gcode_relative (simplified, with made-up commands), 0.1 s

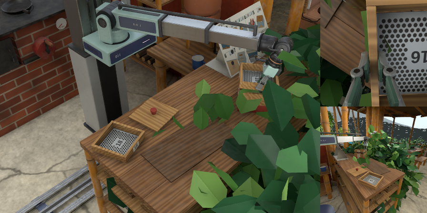R 843 218 988, -26 -23 -94, -59 81 -3, 11. Base. Camera 1552 -1044 2082, -56 50 -66, 69 72 -4

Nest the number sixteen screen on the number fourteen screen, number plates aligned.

G91 G1 X0.7 Y2.3 Z-2.4 A0.0 B0.0 C0.0 S0.0
